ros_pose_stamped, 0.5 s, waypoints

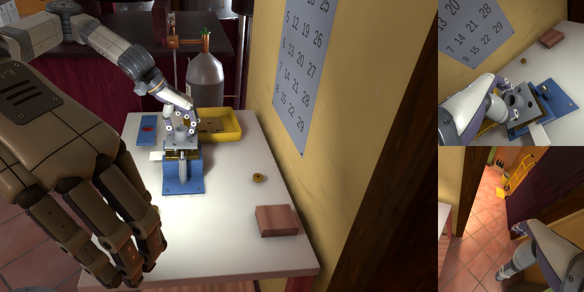R 624 -34 398, 0 0 -100, 100 0 0, 96, tips 15 -12 123, 21 106 124, 4 106 125, -13 107 122, -28 104 102. L 407 505 136, 0 0 -100, -88 -48 0, 32, tips 15 -23 124, 25 -69 125, 6 -70 125, -10 -43 56, -22 -41 51. Base. Camera 785 -161 598, -30 77 -56, 92 38 3
right_pose: {position: {x: 0.6243, y: -0.0344, z: 0.3984}, orientation: {x: -0.707, y: -0.707, z: 0.000, w: 0.000}}
right_gripper: {position: 0.0960}
right_thumb: {thumb_x: 0.0150, thumb_y: -0.0120, thumb_z: 0.1231}
right_index: {index_x: 0.0211, index_y: 0.1056, index_z: 0.1242}
right_middle: {middle_x: 0.0040, middle_y: 0.1063, middle_z: 0.1253}
right_ring: {ring_x: -0.0125, ring_y: 0.1067, ring_z: 0.1216}
right_little: {little_x: -0.0281, little_y: 0.1044, little_z: 0.1022}
left_pose: {position: {x: 0.4071, y: 0.5050, z: 0.1358}, orientation: {x: -0.859, y: 0.512, z: -0.001, w: 0.000}}
left_gripper: {position: 0.0319}
left_thumb: {thumb_x: 0.0146, thumb_y: -0.0228, thumb_z: 0.1241}
left_index: {index_x: 0.0247, index_y: -0.0692, index_z: 0.1253}
left_middle: {middle_x: 0.0060, middle_y: -0.0702, middle_z: 0.1252}
left_ring: {ring_x: -0.0104, ring_y: -0.0427, ring_z: 0.0558}
left_little: {little_x: -0.0217, little_y: -0.0414, little_z: 0.0511}
base: {forward: 0.0000, left: 0.0000, turn_left: 0.000}

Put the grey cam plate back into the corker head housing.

right_pose: {position: {x: 0.6236, y: -0.0347, z: 0.3987}, orientation: {x: -0.707, y: -0.707, z: 0.000, w: 0.000}}
left_pose: {position: {x: 0.4072, y: 0.5043, z: 0.1213}, orientation: {x: -0.874, y: 0.486, z: 0.002, w: 0.002}}
left_gripper: {position: 0.0179}
left_thumb: {thumb_x: 0.0205, thumb_y: -0.0618, thumb_z: 0.1081}
left_index: {index_x: 0.0212, index_y: -0.0491, index_z: 0.1188}
left_middle: {middle_x: 0.0054, middle_y: -0.0510, middle_z: 0.1175}
left_ring: {ring_x: -0.0106, ring_y: -0.0431, ring_z: 0.0555}
left_little: {little_x: -0.0210, little_y: -0.0406, little_z: 0.0517}
base: {forward: -0.0002, left: -0.0001, turn_left: 0.000}
